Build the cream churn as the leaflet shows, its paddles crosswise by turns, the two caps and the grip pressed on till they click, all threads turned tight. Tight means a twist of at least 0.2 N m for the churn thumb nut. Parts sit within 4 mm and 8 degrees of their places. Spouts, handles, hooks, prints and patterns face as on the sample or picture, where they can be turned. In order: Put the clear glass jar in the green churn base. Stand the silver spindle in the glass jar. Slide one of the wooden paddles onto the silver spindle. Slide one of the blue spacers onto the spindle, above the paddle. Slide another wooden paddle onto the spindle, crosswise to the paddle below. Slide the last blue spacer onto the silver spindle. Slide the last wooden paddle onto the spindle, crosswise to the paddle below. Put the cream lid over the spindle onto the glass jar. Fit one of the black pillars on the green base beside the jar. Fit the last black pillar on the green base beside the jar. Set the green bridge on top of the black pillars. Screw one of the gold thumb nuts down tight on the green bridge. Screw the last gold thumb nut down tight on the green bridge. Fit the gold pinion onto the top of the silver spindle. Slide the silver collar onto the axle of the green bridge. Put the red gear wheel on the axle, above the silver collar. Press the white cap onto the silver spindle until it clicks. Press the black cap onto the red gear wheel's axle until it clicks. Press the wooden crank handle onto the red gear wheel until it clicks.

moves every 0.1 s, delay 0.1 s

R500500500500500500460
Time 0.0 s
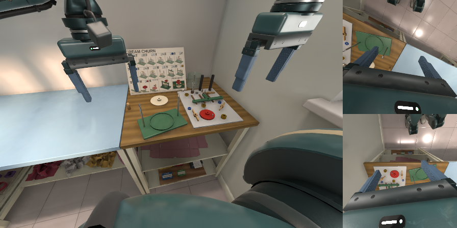C541 R552532316500600500409500458110e611493272 L463542320500600501409501458110e409506269

R500500500500500500460 L497501497
R500500500500500500460 L492503492
R500500500500500500460 L483505483
R500500500500500500460 L474508475
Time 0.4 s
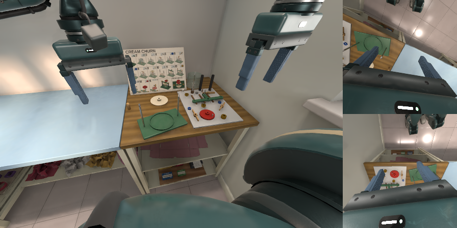C541 R552532316500600500409500458083e611493272 L460543317500600501409501458110e407506268

R500500500500500500461 L467511469
L464512466
L463512464e464510464
L463512464e467510461
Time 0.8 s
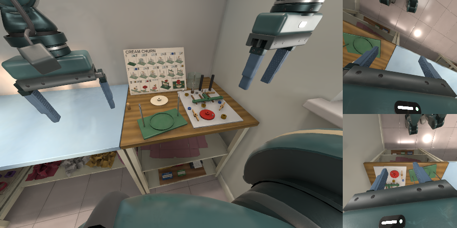C541 R552532316500600500409500458064e611494273 L447547305501600501409501458110e393510258

L463512464
L463512464
L464512465
L467511467
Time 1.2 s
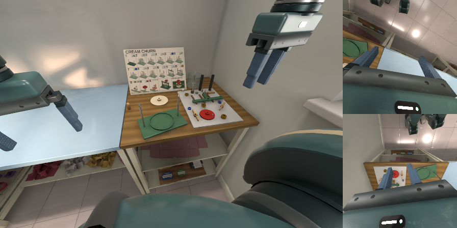C541 R552532316500600500409500458040e611494273 L431552290501600501409501458110e379515240

L473509473
L481506481
R500500500 L489504490
L495502496
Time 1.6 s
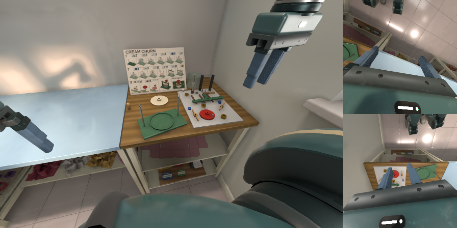C541 R552532316500600500409500458040e611494273 L422556280501600501409501458110e373522226

hold
hold
hold
R500498500 L500498500e501494499
R500493500e500493500 L500493500e501489499
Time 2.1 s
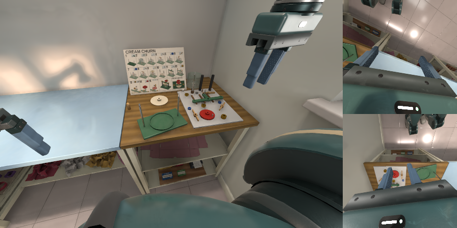C541 R552532316500600500409500458040e611494273 L420556279500600501409501458110e372522224

R500486500e500486500 L500485500e500484499
R500479500e500480500 L501479500e500480501
R500474500e499476500 L500474500e501476501
R500473500e499476499 L500473500e501476501
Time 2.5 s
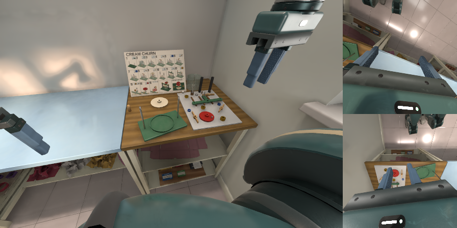C541 R552531316500600500409500458040e611493272 L421555279500600501409501458110e373521224

R500476500e499477500 L500476500e500477500
R500477500e500477500 L500477500e500477500
R500478500e500477500 L500478500e500477500
R500477500e500477500 L500477500e500477500
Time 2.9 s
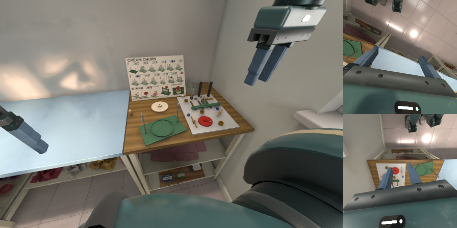C541 R552530316500600500409500458040e611493272 L421554279500600501409501458110e373521224

R500477500e500477500 L500477500e500477500
R500477500e500477500 L500477500e500477500
R500479500e500478500 L500479500e500478500
R500479500e500478500 L500479500e500478500
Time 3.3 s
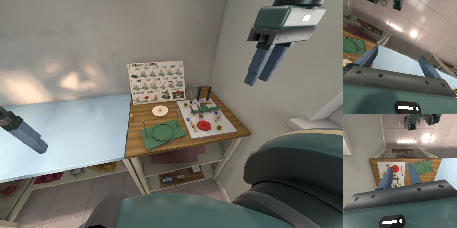C541 R552530316500600500409500458040e611493272 L421554279500600501409501458110e373521224

R500480500e501479500 L500480500e500479500
R500484500e502480501 L500483500e499480500
R500490500e502487501 L500490500e499487500
Le500495500
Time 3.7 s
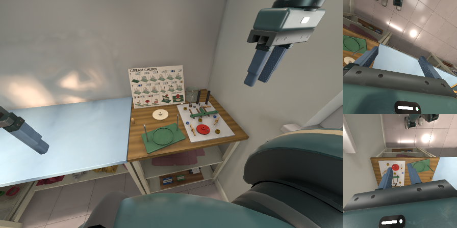C541 R552531316500600500409500458040e611493272 L421555279500600501409501458110e373521224

hold
hold
hold
hold
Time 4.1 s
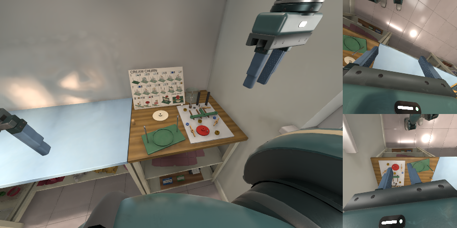C541 R552532316500600500409500458040e611494273 L421556279500600501409501458110e373522224

R500500500 B503498502
B513494509
B528487519
B541481527
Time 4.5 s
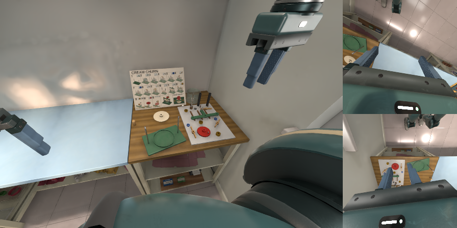C540 R552532316500600501409500458040e611494271 L421556279500600501409501458110e372522224

B548478531
B547478531
B539481527
B526487518
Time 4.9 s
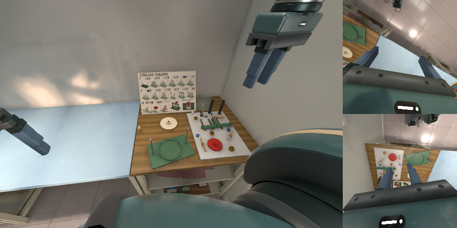C541 R552532316500600500409500458040e611493268 L421556279500600501409501458110e372522222

hold
hold
L500499497
hold
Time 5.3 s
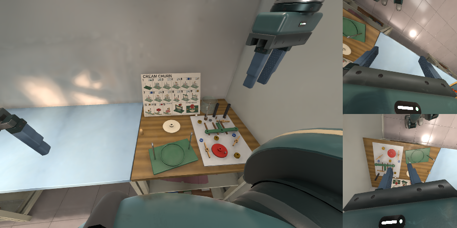C541 R552532316500600500409500458040e611493272 L421556279500600500409501458110e373521223

hold
hold
hold
hold
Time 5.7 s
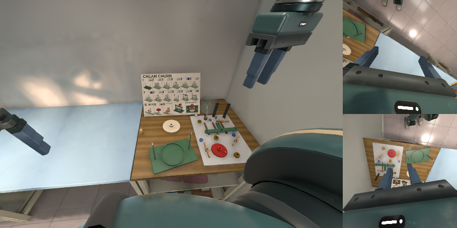C541 R552532316500600500409500458040e611494272 L421556279500600501409501458110e372522224

B501499506
B503498519
B505497532
B506496534
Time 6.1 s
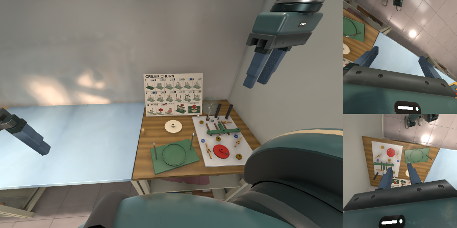C541 R552532316500600500409500458040e611494271 L421556279500600501409501458110e372522225

B504497523
hold
hold
hold
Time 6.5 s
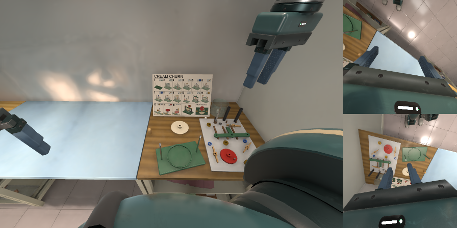C541 R552532316500600500409500458040e611493273 L421556279500600501409501458110e372522223

hold
hold
hold
hold
hold
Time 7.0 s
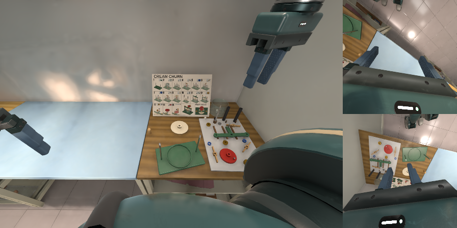C541 R552532316500600500409500458040e611494273 L421556279500600501409501458110e372522224

R500500502500502501500
R502499507501506504500
R505497515502511507500
R508497522502517511500
R511497530501523514500e512520505
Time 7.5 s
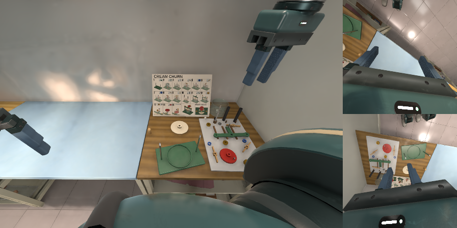C541 R553531319494600502406495466040e613495273 L421556279500600501409501458110e373522224

R515498537500529517500e514525507
R520501544499534519500e515529508
R524506549497538521500e515534510
R528512554494541522500e513538514
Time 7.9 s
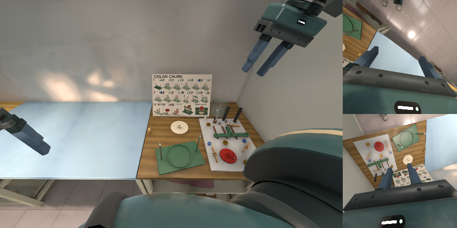C541 R558530331476597507403476498040e618505275 L421556279500600501409501458110e373521224

R531521559490543523500e510540517
R532531562487545523500e507542520
R531542563484546522500e503543524
R527551562481545520500e498542528
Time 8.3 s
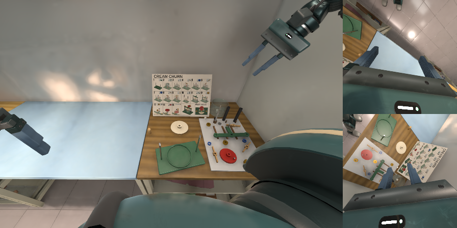C541 R572538357451585520438450561040e623522282 L421556279500600501409501458110e373522224

R521560561478544518500e493539531
R514567558477542515500
R508571554477541511500e482533535 Le500501500
R502570548477538508500e479526535
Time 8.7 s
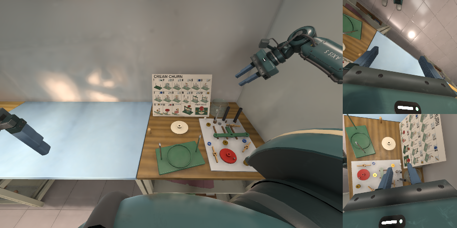C541 R581562382444578528501466594040e620539295 L421556279500600501409501458110e372522224

R497564544480536505500e475522535
R494559539482533501500e473516532
R493552535485531498500e472512530
R493540532489528497500e472506529
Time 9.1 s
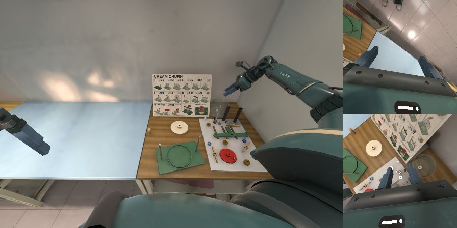C541 R580589401452582530550498586040e609549309 L421556279500600501409501458110e372522224

R494531528491525496500e472503525
R496522525494521495500e474499521
R498515523497518494500
R499509519499515494500
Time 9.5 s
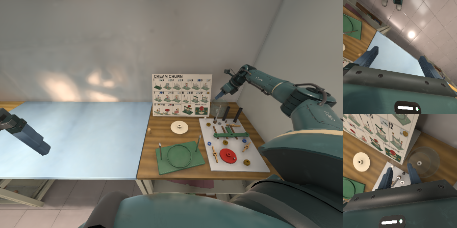C541 R578603413467589532578506563040e597550320 L421556279500600501409501458110e372522224

R499505515500512496500
R500502511500509497500
R501500506500505498500
hold
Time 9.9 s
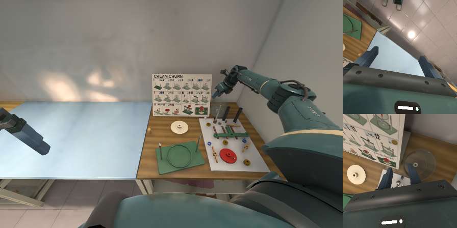C541 R578606419478591536587502549040e591550325 L421556279500600501409501458110e373522224

hold
R500500500
hold
R500500500500500500483
R500500500
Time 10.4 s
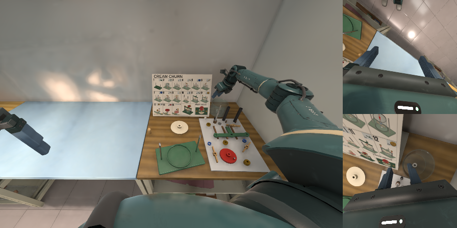C541 R578606420480591536589501546040e590550325 L421556279500600501409501458110e373522224

hold
hold
hold
hold
R500504500
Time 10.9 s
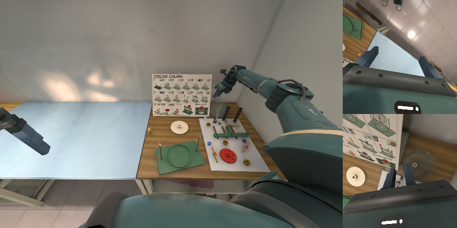C541 R578606420480591536589501546023e590550325 L421556279500600501409501458110e373522224

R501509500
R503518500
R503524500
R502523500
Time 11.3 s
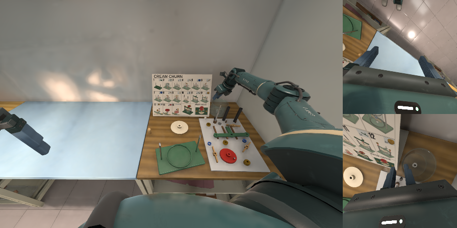C541 R579611420481591536589501546023e589551325 L421556279500600501409501458110e373522224

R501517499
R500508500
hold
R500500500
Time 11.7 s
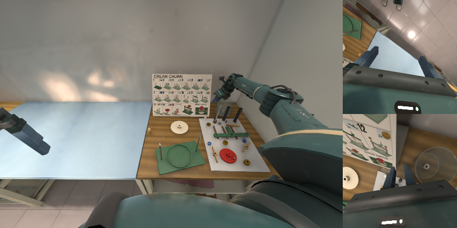C541 R579617420481591536589501546023e587555326 L421556279500600501409501458110e372522224

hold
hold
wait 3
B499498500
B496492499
